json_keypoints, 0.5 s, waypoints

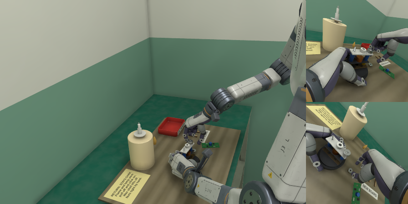R 445 -146 66, 1 1 -100, 99 15 1, 15, tips 15 26 124, 15 69 125, 6 43 73, -10 41 65, -22 39 59. L 440 -59 36, -2 -87 -50, -97 14 -20, 88, tips 15 8 124, 21 -93 126, 4 -99 125, -12 -102 121, -28 -93 108. Base. Camera 181 748 696, 40 -81 -43, -91 -42 -6
{"right": {"points": [444.0, -147.7, 185.6, 427.8, -148.9, 65.4, 462.8, -143.5, 65.9], "thumb": [15.0, 25.8, 123.6], "index": [15.4, 69.3, 124.7], "middle": [6.1, 43.1, 72.9], "ring": [-10.1, 40.5, 64.9], "little": [-21.5, 39.2, 58.7]}, "left": {"points": [442.7, 44.5, 96.0, 387.8, -51.8, 25.1, 492.5, -67.1, 47.2], "thumb": [14.9, 7.5, 124.2], "index": [21.1, -92.6, 125.8], "middle": [4.1, -98.5, 124.8], "ring": [-11.8, -102.2, 121.4], "little": [-28.2, -93.0, 107.9]}, "base": [0.0, 0.0, 0.000]}

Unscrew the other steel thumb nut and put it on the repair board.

{"right": {"points": [442.4, -124.0, 238.0, 426.1, -117.1, 117.8, 461.6, -130.9, 118.3], "thumb": [14.9, 23.7, 123.8], "index": [15.2, 69.7, 125.7], "middle": [6.1, 44.0, 74.7], "ring": [-10.1, 40.5, 65.3], "little": [-21.3, 39.3, 59.2]}, "left": {"points": [443.0, 44.5, 95.9, 395.2, -52.9, 26.6, 485.4, -66.1, 45.4], "thumb": [14.2, 2.6, 125.2], "index": [21.0, -92.1, 125.8], "middle": [3.5, -96.8, 125.0], "ring": [-11.7, -101.7, 121.5], "little": [-28.2, -92.6, 107.6]}}
